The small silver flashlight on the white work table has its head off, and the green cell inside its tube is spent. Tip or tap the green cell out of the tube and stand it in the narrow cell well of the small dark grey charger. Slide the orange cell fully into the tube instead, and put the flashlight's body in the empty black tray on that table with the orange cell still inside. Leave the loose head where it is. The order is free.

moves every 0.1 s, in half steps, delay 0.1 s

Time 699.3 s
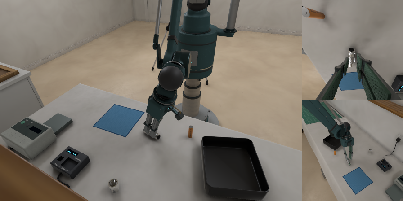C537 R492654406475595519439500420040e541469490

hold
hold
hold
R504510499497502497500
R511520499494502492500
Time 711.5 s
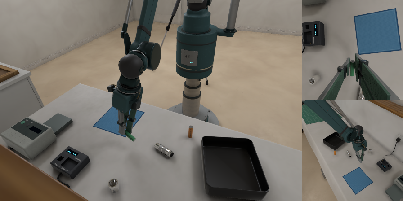C537 R459647400474596502553513583017e525466499

R416476462514486553500
R414476461514484553500
R414480461516482554500
R416482460518482554500
R416484462520482555500
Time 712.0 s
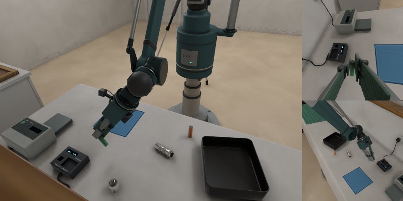C537 R435640390433574508532520593017e528477489

R414488461521482553500
R414492460521480553500
R416492460521480551500
R423494465520482549500
R430498469519484544500
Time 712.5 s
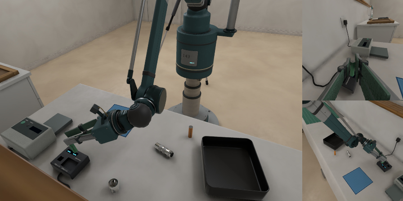C537 R411637379406535505509509599017e523499476

R449500477515488532500
R467500485508492520500
R485500493505494510500
hold
hold
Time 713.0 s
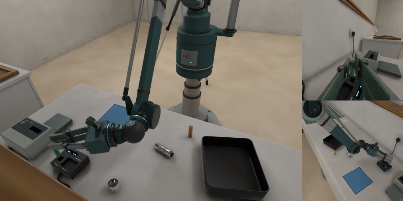C537 R401637374401514500500499600017e518515471

hold
hold
R496510501500500494500
R492518499500500487500
R489524501500500481500
R489528501500500479500
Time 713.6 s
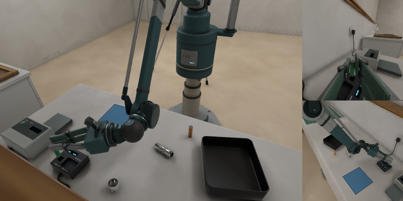C537 R400639374402519500500500600017e517515472

R491522501501500485500
R496516501
R502510501499500504500
R506508500499500510500
R509508499499500515500
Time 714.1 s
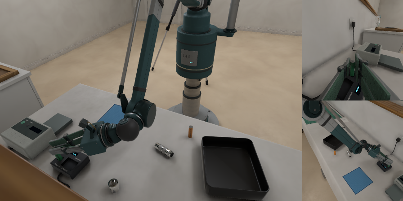C537 R398645375404527500500500600017e516515473

R509508499501500517500
R508506501501500515500
R506504502501500511500
hold
R501500498499502502500
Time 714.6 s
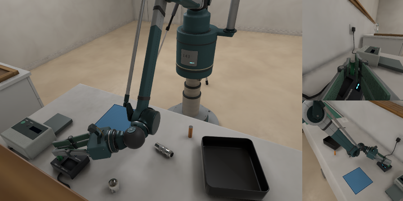C537 R401646375401514499499499600017e517523469

hold
hold
R500506500
R500512500
R500518500
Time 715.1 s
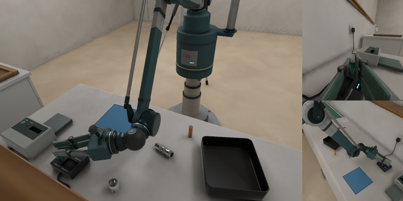C537 R401647375401514500500500600017e517524469

R500520500
R500518500
R500512500501500498531
R500506500
hold
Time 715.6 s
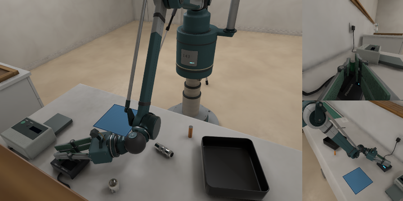C537 R401651374401514500500499600017e516528468

hold
hold
hold
R502500501
R510496501
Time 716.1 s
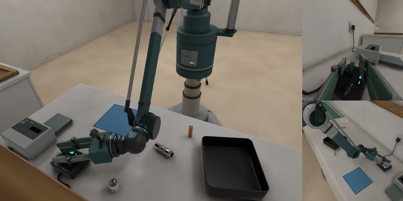C537 R401652375401514500500499600048e516528468

R521490500
R534478500498500499500
R544466502492502498500
R553468507479510487500
R556476514462520475500
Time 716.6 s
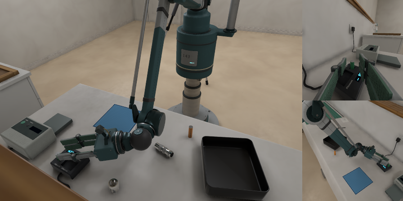C537 R408647375401515500500502600048e520521468

R565488519446530466500
R571498521435536460500
R572502524432542457500
R574504526435548456500
R576504525439552455500
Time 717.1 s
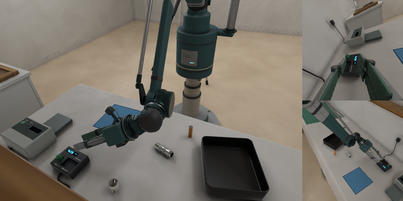C537 R426644380413548510534547582048e529499474

R577504523443554454500
R577504523446558453500
R576504525450562452500
R576504525457566450500
R578506525462568448500
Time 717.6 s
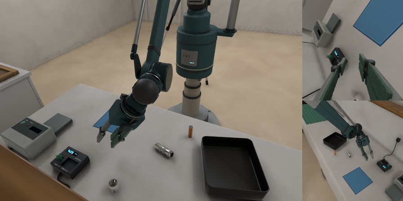C537 R448645387446583512584551519048e530480486

R581506524467570447500
R580504526473572447500
R582506525481572443500
R582506525486572441500
R582506525493570439500
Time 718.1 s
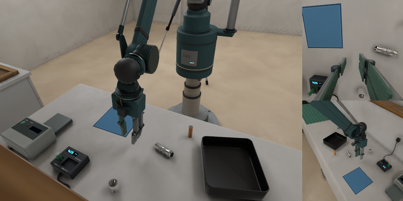C537 R471647394496600504585506448048e524470496

R586506528498568436500
R586506526505566432500
R586506526512562430500
R586508526519558428500
R587508528522552425500
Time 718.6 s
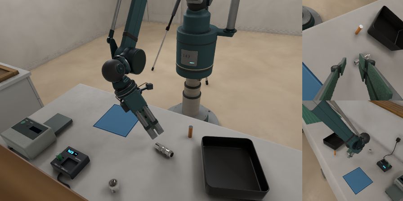C537 R495649401548587489528473408048e513472500

R586510528527544425500
R580508526530534428500
R561506520525522443500
R539506515517514461500
R520504509509506478500
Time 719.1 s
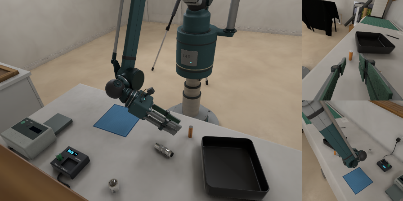C537 R518651408584550477477494403048e501489494

R504502501
hold
hold
hold
hold
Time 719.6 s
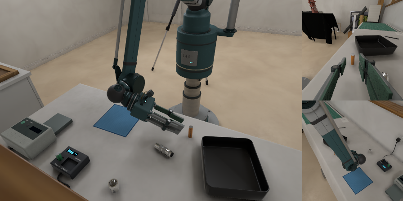C537 R520651409587543477474500403048e499493492

R514508496500500500496
R530514493
R537518491
R535516490
R528512492
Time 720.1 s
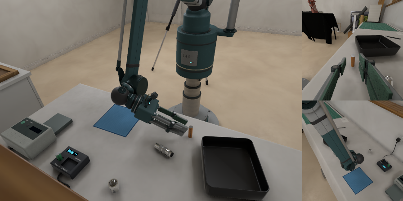C537 R526654408587542477474500403047e501495490

R516508495
R507504498
hold
R500500500500500500460
R500500500500500500460
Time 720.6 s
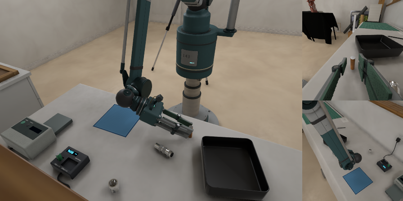C537 R530656406587543477474500403044e503496488

R500500500500500500460
hold
hold
R502498501500500500470
hold
R500500500
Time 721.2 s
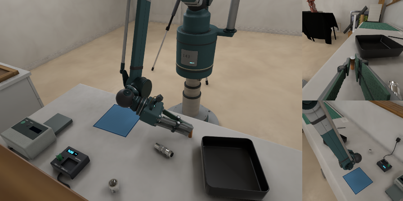C537 R530656406587543477474500403017e504496488

hold
R500494500
R500486500
R500476500
R500470500
R500470500
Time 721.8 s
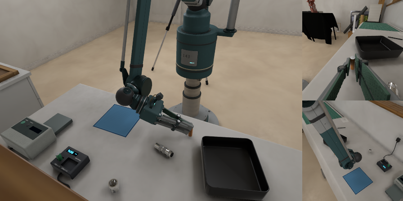C537 R530653406587543477474500403017e504494489

R500476500499500497500
R500488500
hold
hold
R494488500494496506500
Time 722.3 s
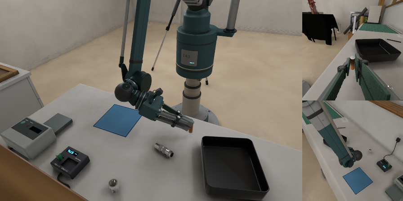C537 R530648406588542477474500403017e505490491

R487474500485490514500
R477458499472484522500
R467446498461478529500
R461440498457470534500
R459442497453466540500
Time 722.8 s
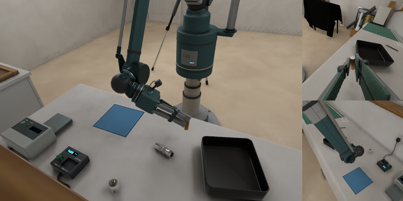C537 R525639406583551478489477403017e509479497

R459450497452462539500
R458458499453460540500
R457470497456458538500
R459478497460454540500
R457490497462452540500
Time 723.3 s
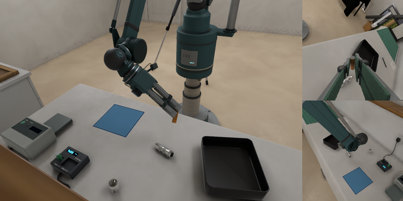C537 R513626406568571481538443427017e516462509

R457498497464448539500
R457508497467446538500
R459518497469446536500
R459528497473444538500
R457534497475442538500
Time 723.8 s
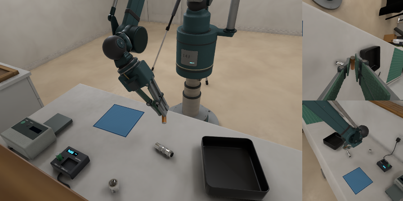C537 R501627405550586485583448479017e521456512

R457544497479438537500
R459552497482438536500
R459562497484438535500
R458568499487438534500
R461570498492440531500
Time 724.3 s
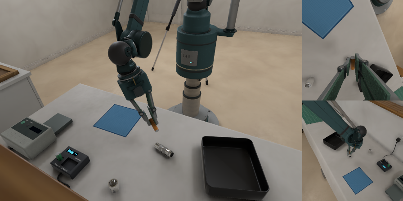C537 R489640404528596490589479541017e522460508

R467564498495446528500
R476548496495462522500
R485532499498476514500
R494516500499488508500
hold
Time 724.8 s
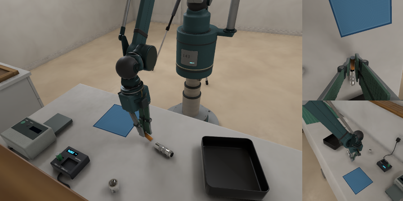C537 R482654404511599492565499576017e521467501

hold
hold
hold
R509508492
R518516483
R521514482
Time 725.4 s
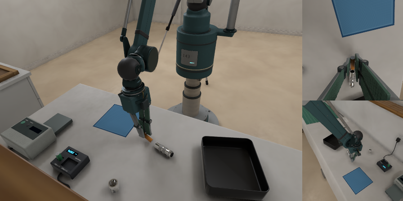C537 R482656403509599492564500576017e522468500

R517506487
R513500492
R508498494498500499500
R506498496497500497500
R503498499496500494500
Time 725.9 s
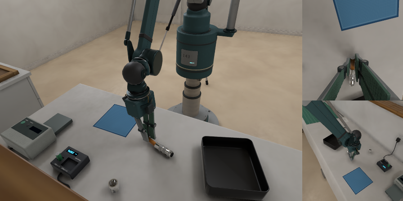C537 R486658399509599492564500576017e524469497

R500500500492500491500
R500504500489500488500
R503508499487500483500
R503510497483500480500
R504510495485500481500
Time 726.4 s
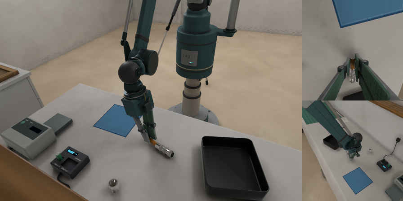C537 R487658399518597484564500576017e520470498

R509510492487500483500
R509508492490500486500
R508504494494500492500
hold
R501500498
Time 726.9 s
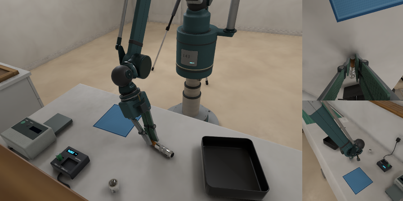C537 R489661397531591474565500576017e513474498

hold
hold
R500500500500500500537
hold
hold
hold
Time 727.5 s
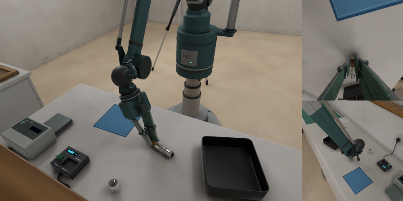C537 R489661397531591474565500576018e513474498

hold
hold
R502500501
R508500494501500503500
R514498488504500506500
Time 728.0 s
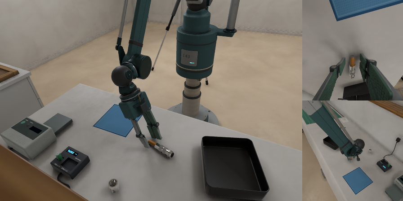C537 R489661397531591474565500576054e513474498

R523498480508498509500
R526498477509500511500
R529500476509500511500
R529502476507500511500
R529506476508500509500
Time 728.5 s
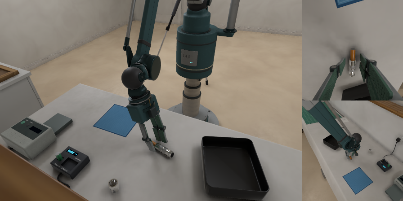C537 R496661391523595481564500577054e521473495

R526508479508500509500
R518506483506500508500
R512504489504500506460
R508502494501500503460
R503502497499500502460
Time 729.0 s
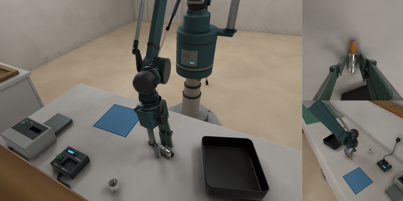C537 R502662386516598487564499577054e528475490

hold
hold
R499500502500500500460
R500500500500500500472
hold
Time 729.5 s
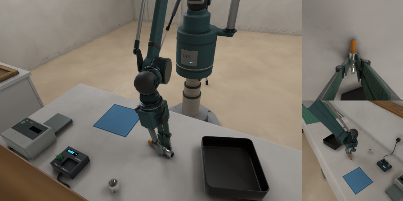C537 R502662386516598487564500577026e528475490

R500500500
R500494500
R500484500503500503500
R503472499512500514500
R506466494521500526500
R511464493527500534500
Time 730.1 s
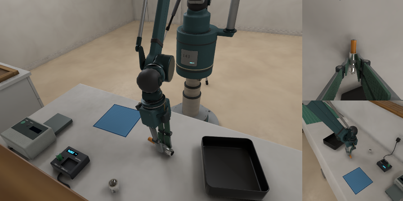C537 R502658386509599493564499577026e531473491

R511466491530500537500
R512468489531500540500
R512472489531500540500
R514472490531500540500
R514474490530498537500
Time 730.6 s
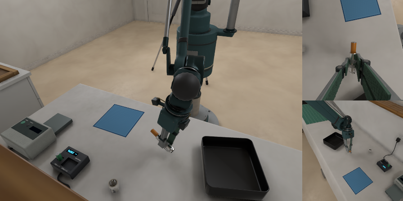C537 R505649384476595521564500576026e546475484

R511478491526498531500
R509482492518500523500
R506490496511500512500
hold
hold
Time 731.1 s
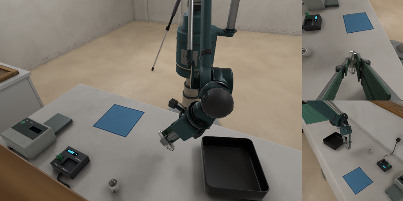C537 R507645382457583536564500577026e556485475

hold
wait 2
R497500501
hold
hold
R500500500
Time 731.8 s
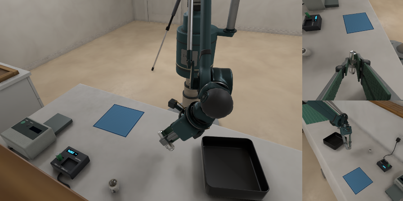C537 R507645382457583536564500577026e556485475

hold
R501498498
R512492495499496497500
R526486492499492496500
R545476485498486493500
R560468477495480488500
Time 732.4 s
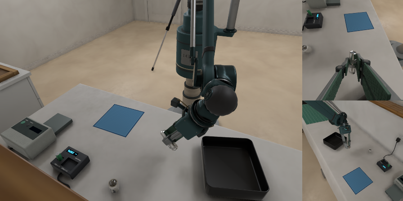C537 R511643380458584534560499580026e557484476

R574466474494476485500
R577472470494474485500
R581478470494472485500
R583484470495472484500
R583490470495472484500
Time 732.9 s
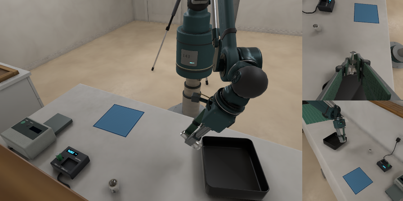C537 R532635373462590520539496592026e566474482

R584500468494472485500
R586508469492472485500
R583514470492472485500
R576522472493472483500
R569532474494476481500
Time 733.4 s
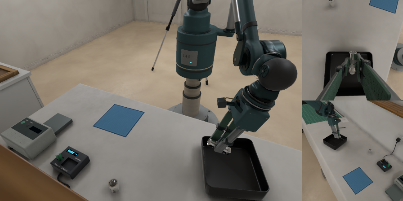C537 R555636364470595507512497599026e575471484

R549542480493482475500
R528550486494488467500
R506556494497496459500
R494556498499500458500
R487552500500500462500
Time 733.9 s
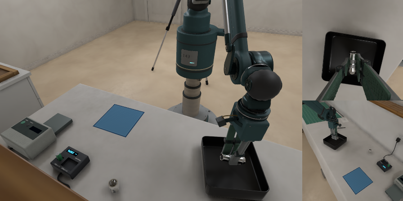C537 R564650360496600500500500600026e572475481

R489544501500500468500
R494536500501500477500
R496528501501500484500
R498518499501500490500
R497510501500500494500
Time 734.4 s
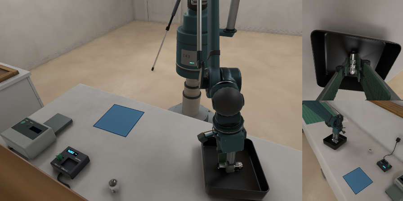C537 R562660360519598500500500600026e561483476

R497504501
hold
hold
hold
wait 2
R504500499
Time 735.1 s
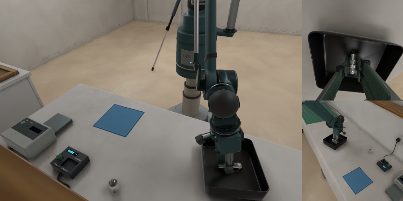C537 R562661360521598500500500600026e559485475

hold
hold
hold
R500500500500500500534
hold
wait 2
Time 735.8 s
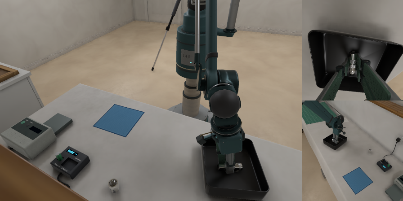C537 R563661360521598500500500600026e560485475

hold
hold
hold
hold
R498494499
R498484499
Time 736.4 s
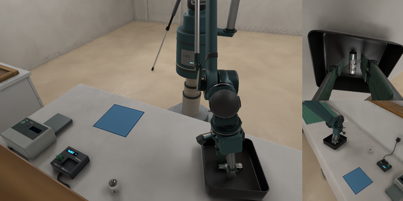C537 R563661360521598500500500600060e560485475

R496468501500500500503
R491454501
R494446500499500508513
R500442500500500521500
R508440501500500534523
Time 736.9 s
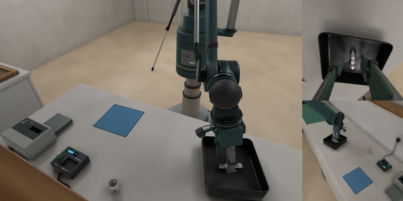C537 R561651360519598500499500600060e560478479

R508440501499500542500
R513440498500500546508
R513440500499500548500
R513448498498500544500
R511460499500500534500
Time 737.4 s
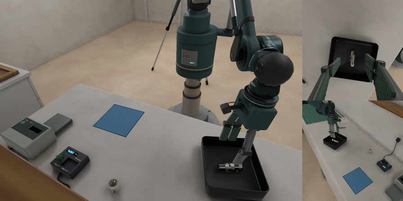C537 R563634360482598500500500600091e575468487

R507480498500500521500
R503492499
hold
hold
hold
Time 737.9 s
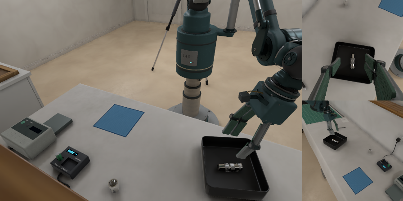C537 R565628360466594500500500600091e581467488

hold
hold
R497502501
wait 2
R500500500
hold
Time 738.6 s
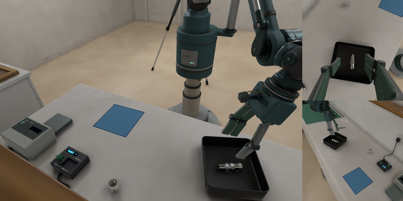C537 R565629360466594500500500600091e581467488

hold
hold
hold
hold
hold
